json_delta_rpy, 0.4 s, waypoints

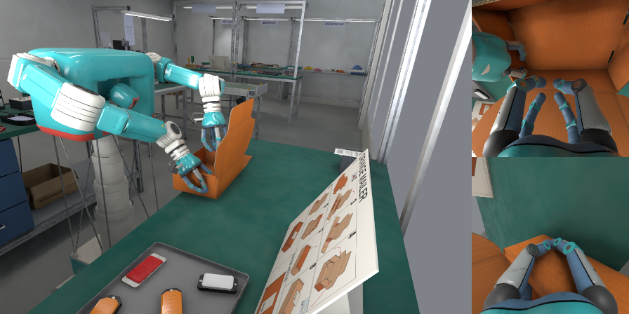R 544 -118 32, 65 0 -76, -61 60 -52, 15, tips 0 -5 125, 6 0 124, 0 24 120, -18 0 121. L 527 -2 134, 23 -18 -96, -61 74 -28, 22, tips 0 15 123, 18 0 123, 0 -20 123, -18 0 123. Base. Camera 933 -836 475, -34 86 -37, 92 39 5

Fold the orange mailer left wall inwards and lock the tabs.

{"right": {"position": {"x": -1.3, "y": -3.3, "z": -12.5}, "rotation": {"roll": -0.3, "pitch": -2.2, "yaw": 0.2}, "grip": 0.00, "thumb": {"thumb_x": 0.0, "thumb_y": 18.4, "thumb_z": -11.4}, "index": {"index_x": -22.4, "index_y": 0.0, "index_z": -15.0}, "middle": {"middle_x": 0.0, "middle_y": -10.3, "middle_z": -3.9}, "ring": {"ring_x": 14.6, "ring_y": 0.0, "ring_z": -7.0}}, "left": {"position": {"x": 10.2, "y": -30.0, "z": -2.4}, "rotation": {"roll": 6.4, "pitch": -6.6, "yaw": -34.1}, "grip": 0.06, "thumb": {"thumb_x": 0.0, "thumb_y": -8.0, "thumb_z": 0.1}, "index": {"index_x": -8.7, "index_y": 0.0, "index_z": 0.1}, "middle": {"middle_x": 0.0, "middle_y": 7.2, "middle_z": 0.1}, "ring": {"ring_x": 8.2, "ring_y": 0.0, "ring_z": 0.1}}, "base": {"forward": -0.1, "left": 0.0, "turn_left": 0.0}}
